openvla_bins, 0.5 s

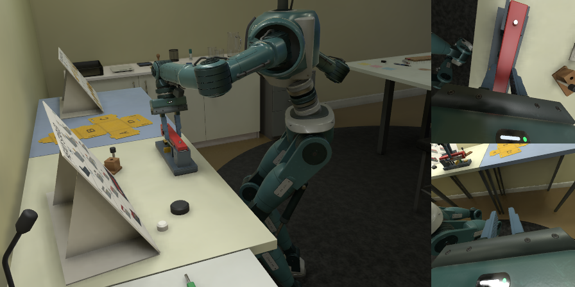R 258 -328 1868, -74 63 -24, -52 -30 80, 25. L -138 -28 1271, 13 98 13, -93 16 -31, 29. Base. Camera 524, -4 -93 -37

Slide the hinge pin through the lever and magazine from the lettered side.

128 128 128 128 128 128 58 128 120 126 128 128 128 86 128 128 128
